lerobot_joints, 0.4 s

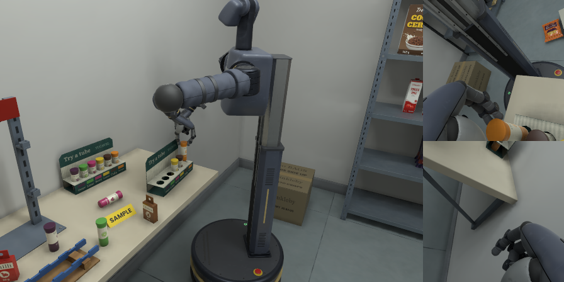R joints -39 53 7 127 52 -45 -12, 321 -300 843, 0 0 -100, 83 57 0, 34, tips 15 13 124, 15 80 125, 7 43 75, -10 40 66, -21 39 59. L joints 86 35 -108 119 -70 67 90, 304 82 947, 11 -4 -99, 96 28 9, 26, tips 15 -24 124, 24 -64 126, 6 -66 125, -10 -43 56, -22 -42 51. Torso joints 764. Base. Camera 285 1366 1502, -7 -92 -39, -100 7 4
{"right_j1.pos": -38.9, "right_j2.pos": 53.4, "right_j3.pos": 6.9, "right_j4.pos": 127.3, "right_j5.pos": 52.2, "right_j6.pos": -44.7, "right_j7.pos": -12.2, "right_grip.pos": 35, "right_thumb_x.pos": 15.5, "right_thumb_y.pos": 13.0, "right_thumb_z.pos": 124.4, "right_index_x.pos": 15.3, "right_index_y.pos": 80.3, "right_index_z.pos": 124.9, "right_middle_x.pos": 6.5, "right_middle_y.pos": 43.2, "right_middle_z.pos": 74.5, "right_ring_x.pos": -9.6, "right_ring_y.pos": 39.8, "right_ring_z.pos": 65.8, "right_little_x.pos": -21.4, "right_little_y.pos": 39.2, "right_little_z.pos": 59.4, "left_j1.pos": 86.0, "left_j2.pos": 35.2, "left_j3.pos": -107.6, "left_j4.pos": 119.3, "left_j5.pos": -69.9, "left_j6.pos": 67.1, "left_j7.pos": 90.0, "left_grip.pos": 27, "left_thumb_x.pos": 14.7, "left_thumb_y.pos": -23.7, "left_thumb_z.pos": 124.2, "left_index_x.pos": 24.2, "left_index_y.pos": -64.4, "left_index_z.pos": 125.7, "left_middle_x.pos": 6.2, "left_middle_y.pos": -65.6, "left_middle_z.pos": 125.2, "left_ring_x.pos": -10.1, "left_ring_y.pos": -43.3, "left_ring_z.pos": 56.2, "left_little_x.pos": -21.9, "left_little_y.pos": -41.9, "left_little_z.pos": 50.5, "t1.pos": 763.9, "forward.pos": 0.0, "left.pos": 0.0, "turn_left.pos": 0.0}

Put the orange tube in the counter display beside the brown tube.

{"right_j1.pos": -38.9, "right_j2.pos": 53.4, "right_j3.pos": 6.9, "right_j4.pos": 127.3, "right_j5.pos": 52.2, "right_j6.pos": -44.7, "right_j7.pos": -12.2, "right_grip.pos": 35, "right_thumb_x.pos": 15.6, "right_thumb_y.pos": 13.0, "right_thumb_z.pos": 124.4, "right_index_x.pos": 15.3, "right_index_y.pos": 80.3, "right_index_z.pos": 124.9, "right_middle_x.pos": 6.6, "right_middle_y.pos": 43.2, "right_middle_z.pos": 73.8, "right_ring_x.pos": -9.7, "right_ring_y.pos": 39.9, "right_ring_z.pos": 65.4, "right_little_x.pos": -21.1, "right_little_y.pos": 39.3, "right_little_z.pos": 59.1, "left_j1.pos": 84.6, "left_j2.pos": 34.7, "left_j3.pos": -108.3, "left_j4.pos": 118.0, "left_j5.pos": -70.6, "left_j6.pos": 66.8, "left_j7.pos": 88.6, "left_grip.pos": 12, "left_thumb_x.pos": 15.9, "left_thumb_y.pos": -35.9, "left_thumb_z.pos": 121.4, "left_index_x.pos": 23.0, "left_index_y.pos": -57.1, "left_index_z.pos": 123.8, "left_middle_x.pos": 6.2, "left_middle_y.pos": -60.2, "left_middle_z.pos": 123.2, "left_ring_x.pos": -10.2, "left_ring_y.pos": -43.5, "left_ring_z.pos": 56.1, "left_little_x.pos": -21.3, "left_little_y.pos": -41.1, "left_little_z.pos": 51.0, "t1.pos": 763.9, "forward.pos": 0.1, "left.pos": 0.0, "turn_left.pos": 0.0}
